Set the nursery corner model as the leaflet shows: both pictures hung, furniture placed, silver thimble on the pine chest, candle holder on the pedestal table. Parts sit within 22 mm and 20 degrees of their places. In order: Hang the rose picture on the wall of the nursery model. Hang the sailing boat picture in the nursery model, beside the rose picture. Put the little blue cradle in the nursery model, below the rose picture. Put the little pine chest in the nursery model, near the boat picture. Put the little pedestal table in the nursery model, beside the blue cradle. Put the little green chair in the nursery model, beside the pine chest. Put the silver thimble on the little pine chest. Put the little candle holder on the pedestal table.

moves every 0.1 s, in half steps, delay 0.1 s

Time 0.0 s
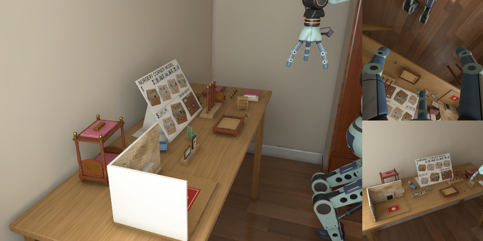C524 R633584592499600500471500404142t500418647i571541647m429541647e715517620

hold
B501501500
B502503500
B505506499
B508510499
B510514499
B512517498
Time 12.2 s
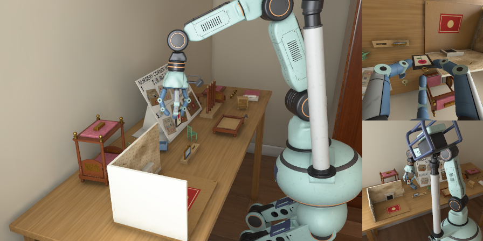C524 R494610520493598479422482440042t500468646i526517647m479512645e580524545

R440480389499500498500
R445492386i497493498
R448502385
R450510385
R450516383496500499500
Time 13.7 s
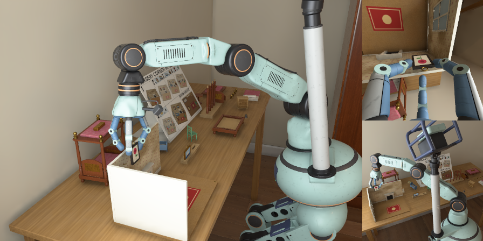C524 R465610457495597478422483440042t500468647i527516646m479512645e544561510

R500500500
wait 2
R489510503
R478524505
R478550496
R487566488
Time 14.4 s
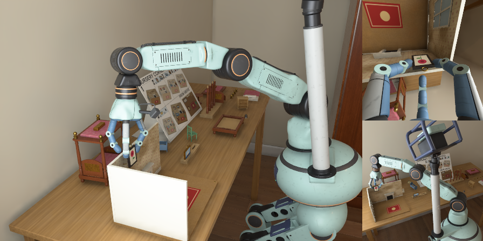C524 R461615457495597478422483440042t500468647i527516646m479512645e542566509

R495558488
R498538493
R499522498
R499512498
hold
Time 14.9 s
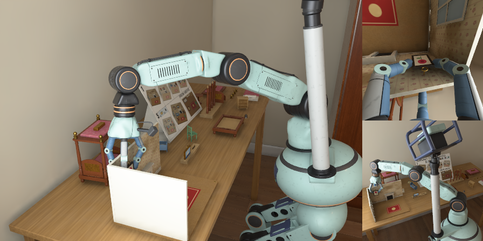C524 R461625455495597478422483440042t500468647i527516646m479512645e541568509

hold
hold
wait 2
R498500501
R495500503
R493502504
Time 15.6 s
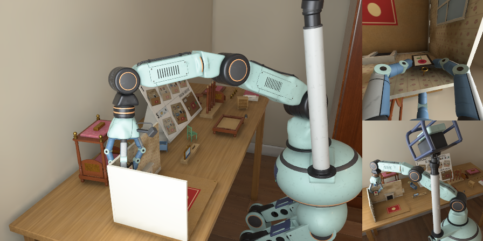C524 R460625456495597478422482440042t500468647i527516646m479512645e541569509

R491502504
R491502504
R491504504
R491504504
hold
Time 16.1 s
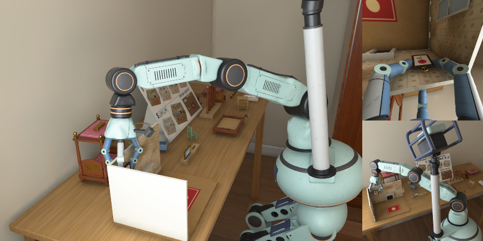C524 R458626457495597478422482440043t500468647i528516646m479512645e539572508

R498504499
R500504500i495496499
R500504500
hold
hold
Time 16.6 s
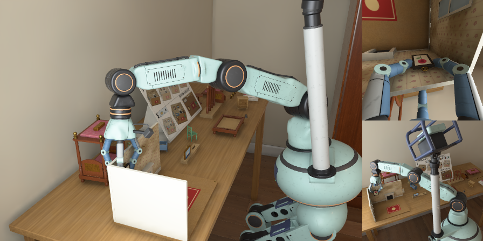C524 R458627457495597478422482440043t500468647i528516647m479512645e539573508

Rt500502499i497498499
Rt500499500i500499500
Rt500498500i502501500m498501500
Rt500496500i504502500m496502500
Rt500495500i505503500m491505501
Ri504503500m491505501
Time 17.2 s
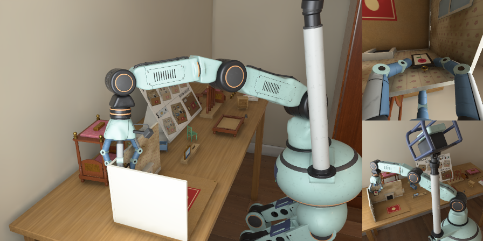C524 R457627457495597478422482440051t500464647i532517647m475514645e539573508

R500500500t500499500i501501500m493504501
hold
Ri499500500
Rm499501501
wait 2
R504488501
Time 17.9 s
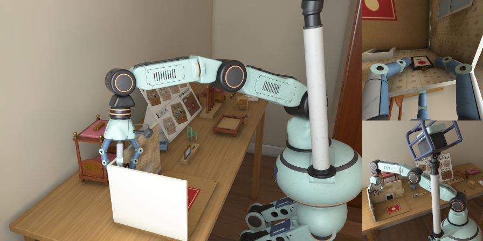C524 R457627457495597478422482440059t500462647i533519647m468519647e538573508

R507476504
R509466504
R511460507
R512458509
R516456517t500494500i505503500m495503500
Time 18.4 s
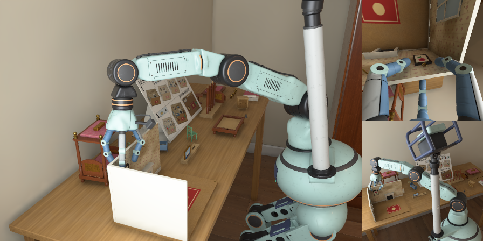C524 R460618458495597478422482440059t500462647i533519647m468519647e541568510

R524452535498500499500t500489500i510506500m490506500
R532446558
R542444583
R548448600
R550466610502500499500t500499500
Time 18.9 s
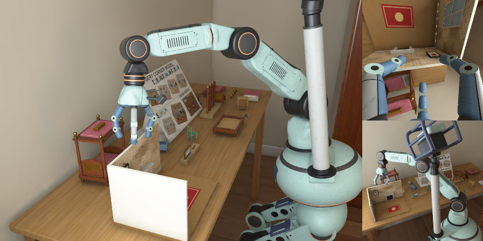C524 R468605473494597477422481440080t500452647i542524647m459524647e549550520

R548488618505500497500
R544514617509500498500
R541534610511498497500
R543552602514498495500
R546568599516500496500
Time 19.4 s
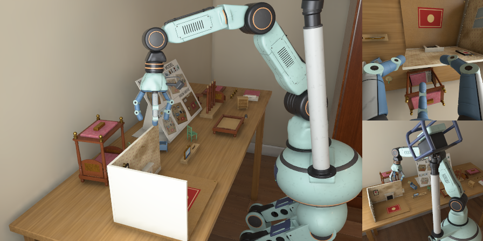C524 R480607503496598483422486439081t500451647i542524647m458524647e565533536

R549578589518500496500
R551582580516500496500
R553588572516500496500
R553592566513500497500
R549586556509500498500
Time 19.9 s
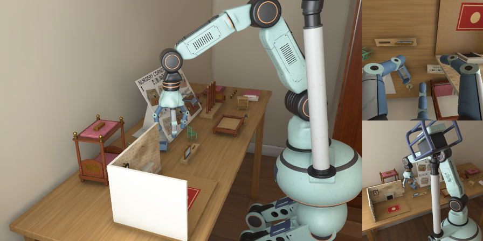C524 R494630526499600496422497438081t500451647i542524647m458524647e571529543

R542574544505500497500
R530552529
R515530514
R507514506502500501500
R503506503
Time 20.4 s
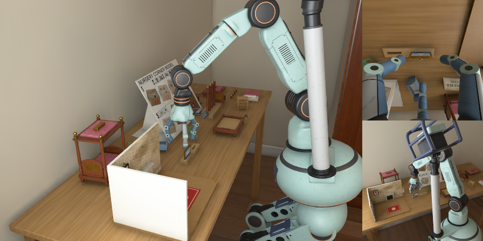C524 R502645535500600499422499438081t500451647i542524647m458524647e571529545

hold
hold
R500500500
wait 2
R495508503
R493518504
R493532504
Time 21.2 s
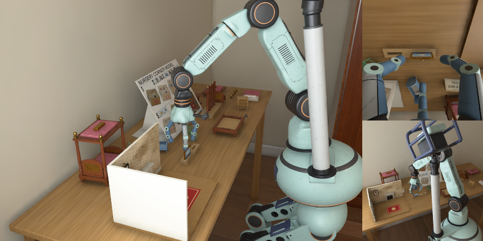C524 R502647536500600500422500438081t500451647i542524647m458524647e569530545

R495540505
R497536503
R500524500
R500512500
R500504500
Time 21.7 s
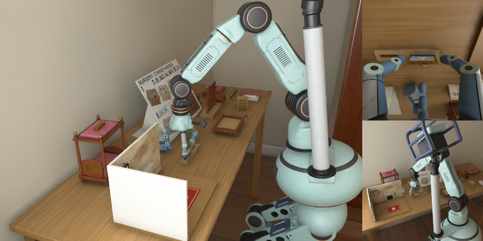C524 R501655536500600500422500438081t500451647i542524647m458524647e565533545

hold
Rt500506500i495497500m505497500
Rt500502500i498499500m502499500
Rt500505499i493496499m507496499
Rt500505500i495497500m504497500
Rm504497500
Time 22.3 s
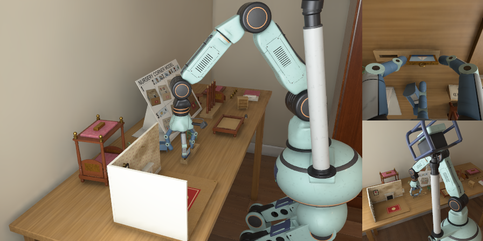C524 R501655536500600500422500438072t500456646i538522647m463522646e565533545

Rt500500501i500500501m504498500
Rt500502499i497498499
Rt500506499i492495498m506497499
Rm505497499
Rt500507499i492494499m505497499
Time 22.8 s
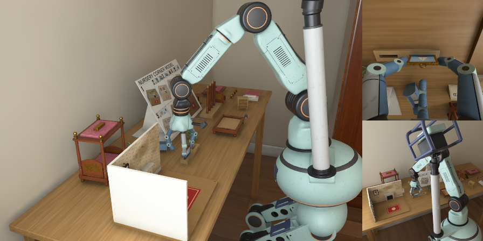C524 R501655536500600500422500438063t500458646i535521646m469518646e565533545

hold
hold
Ri494493498
R500498500
R500488500
R499474498
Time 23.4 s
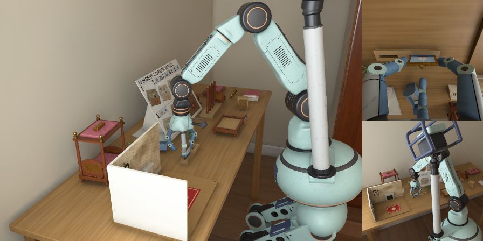C524 R501654536500600500422500438060t500459647i534522647m472516645e565533545

R494454492
R490436485
R479416476
R472396466i495492499
R468388458501500498500
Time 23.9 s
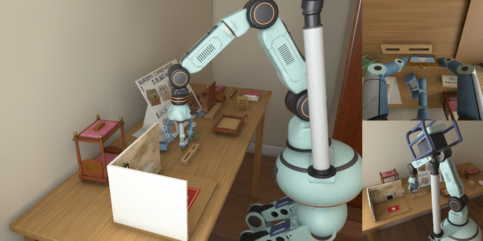C524 R498637532500600500422500438060t500459647i534522646m472516645e572529544

R463388451499500498500
R458394441499500498500
R454408432499500496500
R450430414
R446454397499500498500
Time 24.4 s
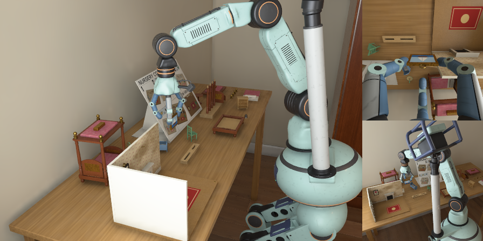C524 R487609517502600499422501438060t500459647i534521647m472516645e567532538

R445482386
R448504385
R453516395498500499500
R461520411
R474518441i495491499
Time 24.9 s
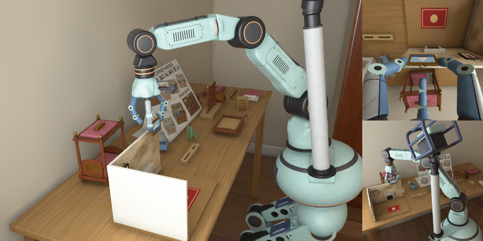C524 R474607488504600499422502438060t500459647i534521647m472516645e551548522

R486514465
R492506483
R496504493
hold
hold
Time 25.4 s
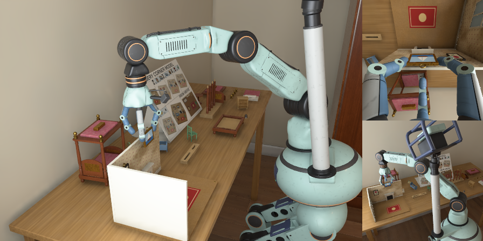C524 R471609481503600498422502438060t500459647i536521647m472516645e548553518

hold
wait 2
R495512503
R493528504
R493550502
R498562501
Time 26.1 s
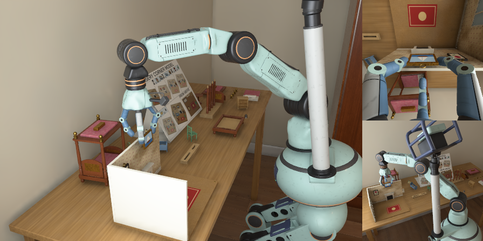C524 R470613482503600498422501438060t500459647i536521647m472516645e547554518

R500554500
R502534501
R502520501
R500508500
hold
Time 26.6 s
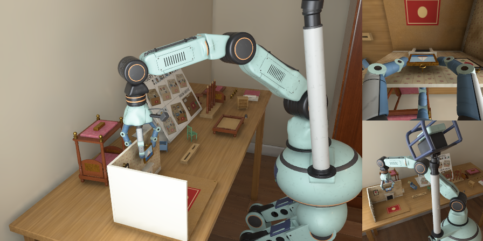C524 R470624482503600498422501438060t500459647i536521647m472516645e547554519

hold
R500500500
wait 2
R499502502502500501500
R499504502
R495504503
R493502502
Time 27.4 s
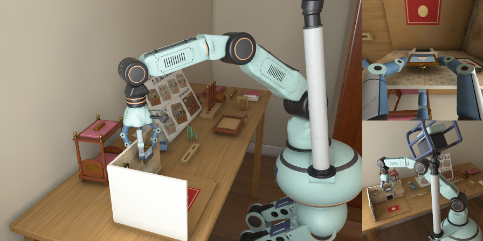C524 R470625482503600499422502438060t500459647i536521647m472516645e546554519

R491502504
R491504504
R491504504
R491502504
R493502502
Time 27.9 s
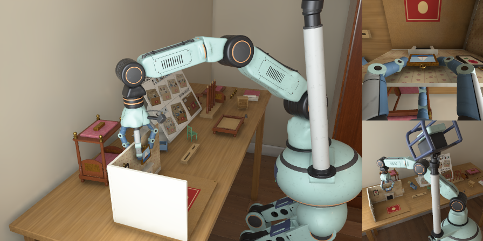C524 R468625483503600499422502438060t500459647i536521647m472516645e545556518

hold
R500504500
hold
hold
R500502500
